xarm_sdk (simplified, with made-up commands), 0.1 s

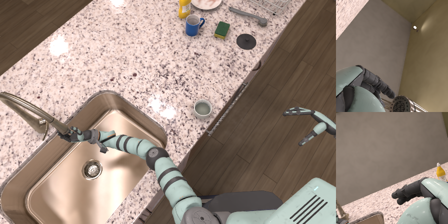R 306 -78 454, -20 90 -38, 97 25 8, 81, tips 13 -10 103, 18 89 104, 3 90 105. L 421 699 236, 13 25 96, 14 -96 23, 29, tips 13 -11 105, 12 -67 105, 5 -37 62. Camera 61 325 1190, 40 -3 -92, -6 -100 0
right.set_servo_cartesian([305.6, -78.2, 454.2, 168.7, -67.4, 114.9])
right.set_gripper_position(850)
right.move_thumb(12.6, -10.3, 103.3)
right.move_index(17.8, 89.0, 104.3)
right.move_middle(3.4, 89.6, 105.3)
left.set_servo_cartesian([421.4, 699.0, 235.6, 13.3, -9.2, -173.8])
left.set_gripper_position(304)
left.move_thumb(12.7, -10.6, 104.6)
left.move_index(12.4, -67.5, 105.4)
left.move_middle(5.0, -36.7, 62.1)

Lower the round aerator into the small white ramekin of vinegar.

right.set_servo_cartesian([305.1, -77.5, 454.3, 168.5, -67.4, 115.1])
left.set_servo_cartesian([421.7, 699.7, 236.6, 11.5, -11.1, -164.3])
left.set_gripper_position(235)
left.move_thumb(12.7, -15.7, 104.6)
left.move_index(12.4, -62.6, 105.4)
left.move_middle(4.7, -36.7, 61.5)
